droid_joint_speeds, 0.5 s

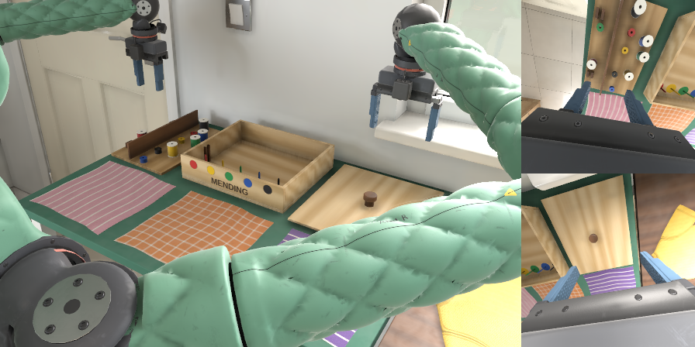R joints 107 49 -94 92 -79 99 -136, 829 -320 233, 0 0 -100, 0 -100 0, 110. L joints 110 56 -100 96 102 -95 38, 803 376 202, -1 0 -100, -2 -100 0, 61. Torso joints 490. Base. Camera -142 -595 671, 73 47 -50, 54 -84 0

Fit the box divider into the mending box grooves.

[0.00, 0.00, 0.00, 0.00, 0.00, 0.00, 0.00, 0.00, -0.01, -0.02, 0.00, -0.04, -0.01, 0.00, -0.02, 0.44, 0.000, 0.000, 0.000, 0.000]
